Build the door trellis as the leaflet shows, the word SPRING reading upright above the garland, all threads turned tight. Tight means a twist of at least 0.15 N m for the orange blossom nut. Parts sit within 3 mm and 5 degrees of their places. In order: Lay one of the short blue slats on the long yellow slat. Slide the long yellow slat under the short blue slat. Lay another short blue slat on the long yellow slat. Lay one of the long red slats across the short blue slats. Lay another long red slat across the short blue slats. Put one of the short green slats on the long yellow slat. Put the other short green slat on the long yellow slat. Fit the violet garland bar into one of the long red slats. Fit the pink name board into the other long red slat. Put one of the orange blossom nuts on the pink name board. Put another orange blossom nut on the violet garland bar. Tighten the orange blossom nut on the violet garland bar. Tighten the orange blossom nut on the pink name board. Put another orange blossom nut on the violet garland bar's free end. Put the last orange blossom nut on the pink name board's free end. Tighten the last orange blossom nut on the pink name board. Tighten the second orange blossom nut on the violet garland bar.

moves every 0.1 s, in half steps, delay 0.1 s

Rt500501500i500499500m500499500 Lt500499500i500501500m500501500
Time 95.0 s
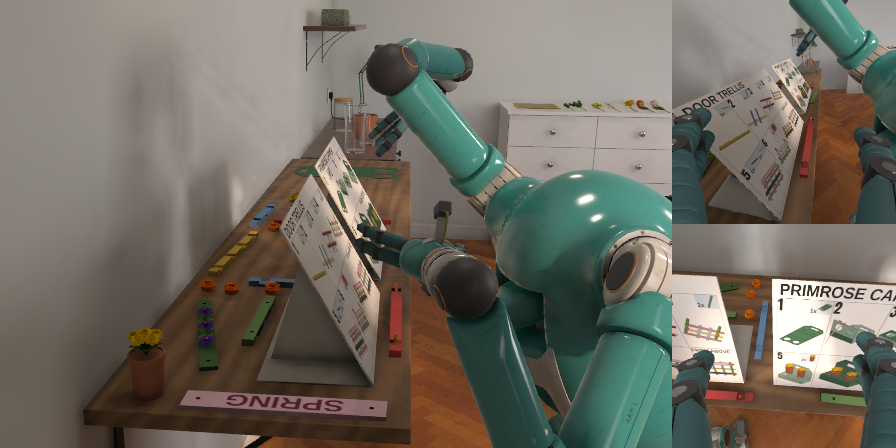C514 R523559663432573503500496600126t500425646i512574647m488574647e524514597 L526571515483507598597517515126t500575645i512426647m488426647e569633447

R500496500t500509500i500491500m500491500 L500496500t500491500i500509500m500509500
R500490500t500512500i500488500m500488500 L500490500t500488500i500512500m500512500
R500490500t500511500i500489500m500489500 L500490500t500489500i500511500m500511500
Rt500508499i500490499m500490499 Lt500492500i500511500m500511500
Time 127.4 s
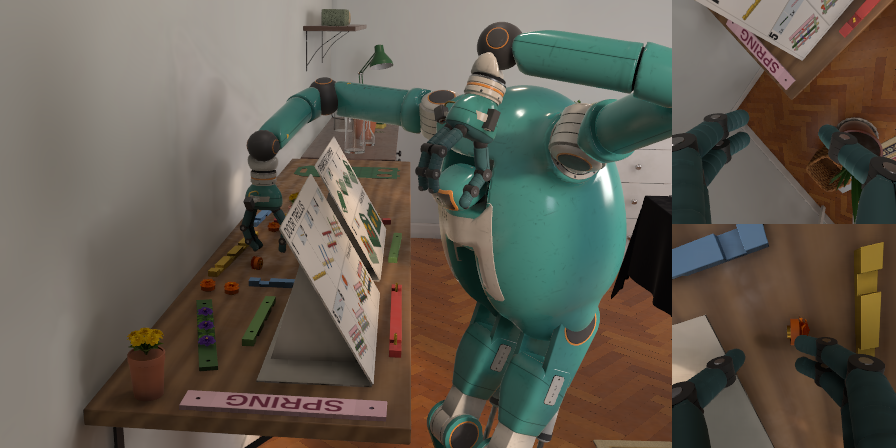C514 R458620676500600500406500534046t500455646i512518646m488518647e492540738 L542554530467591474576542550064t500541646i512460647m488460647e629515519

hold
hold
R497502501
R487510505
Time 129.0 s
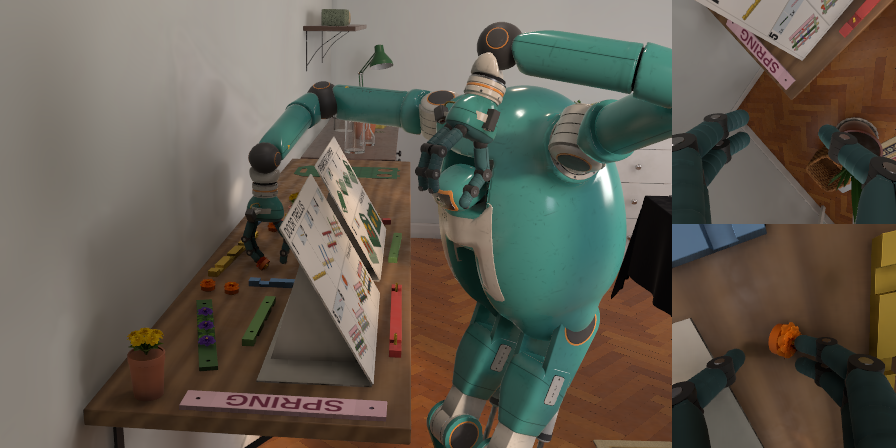C514 R459627677500600500406500534046t500455646i512518646m488518647e492543738 L542554530467591474576542550064t500541646i512460647m488460647e629515519

R508480497
R503470499
R498466499
R498478499
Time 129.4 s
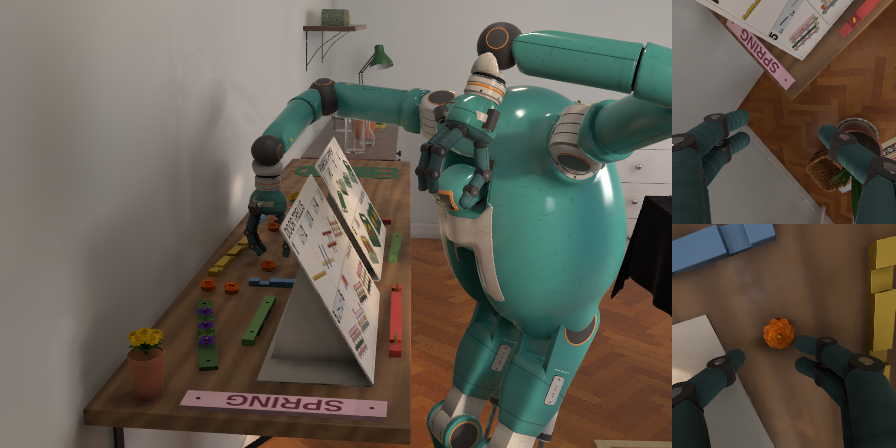C514 R460622676500600500406500534046t500455646i512518646m488518647e492541738 L542554530467591474576542550064t500541646i512460647m488460647e629515519

hold
hold
hold
R502496490500512500500t500508500i500510500m500510500
R507492479500528500500t500512500
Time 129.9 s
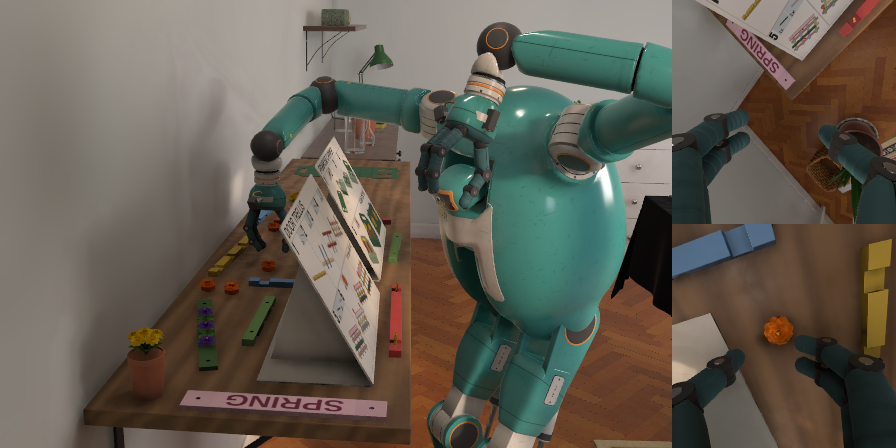C514 R460620676500600500406500534046t500455646i512518646m488518647e493540739 L542554530467591474576542550064t500541646i512460647m488460647e629515519

R510488467500544500500t500512500
R514486460500556500500t500504500i500503500m500503500
R517484453500562500500t500502499i500497499m500497499
R516484450499566502500t500504500i500501500m500501500e485492465
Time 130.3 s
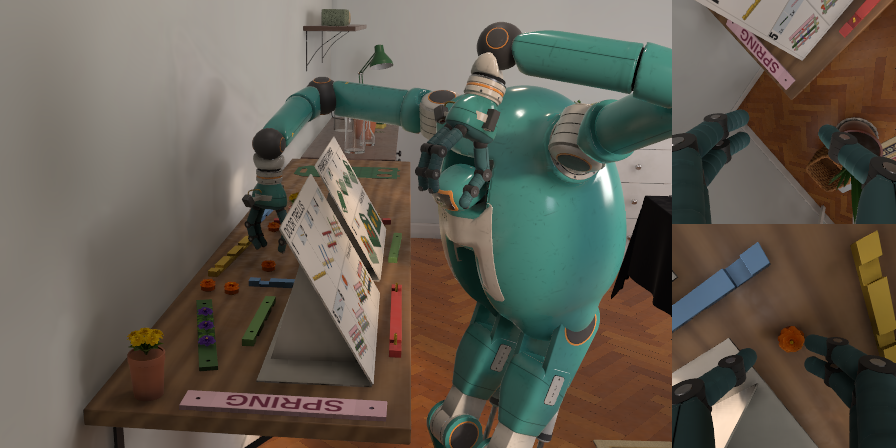C514 R462617669500600500420500561044t500466646i512527646m488527647e490540735 L542554530467591474576542550064t500541646i512460647m488460647e629515519

R516484450500566500500t500505499i500498499m500498499
R518482451500566500500t500510498i500495499m500495499
R518482451500568500500t500503500i500501500m500501500
R515484452499566502500t500500501i500503501
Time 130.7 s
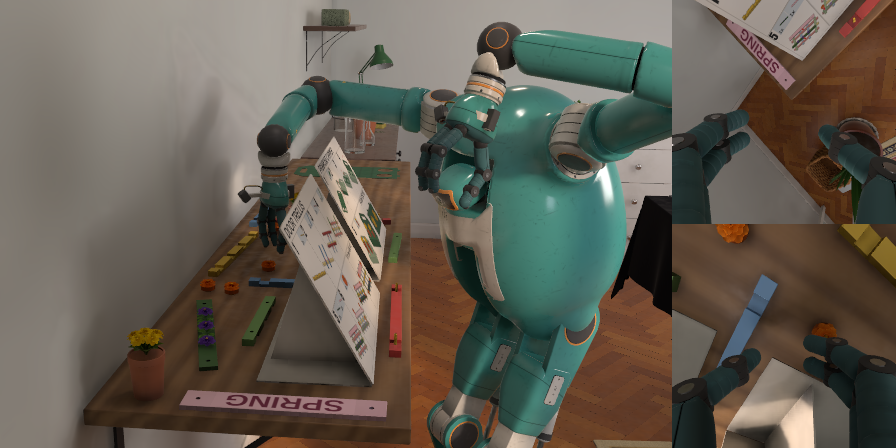C514 R466614658500600500459500591037t500471645i512525646m488525646e487539727 L542554530467591474576542550064t500541646i512460647m488460647e629514519

R515494456500562500500m500504501
R514506460498554499500
R507522475498532499500
R502536490500514500500e495510487
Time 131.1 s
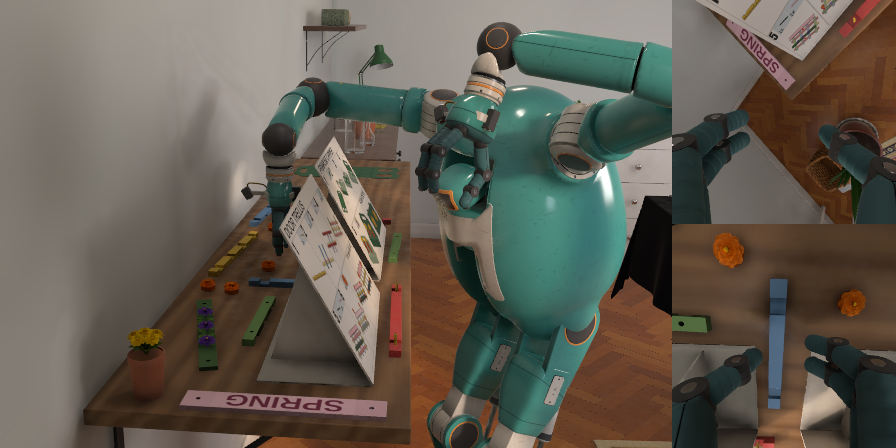C514 R469612649500600500504500600039t500471646i512527647m488527647e485539719 L542554530467591474576542550064t500541646i512460647m488460647e629514519

R501526498
hold
hold
hold
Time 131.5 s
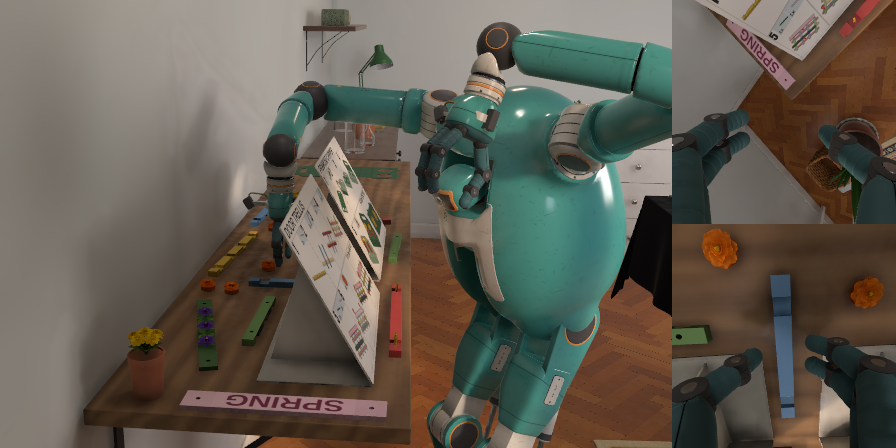C514 R469617647500600500510500599039t500471646i512527647m488527647e484541717 L542554530467591474576542550064t500541646i512460647m488460647e629515519

R502518501
R502536501
R502550501499500502500
R501556498
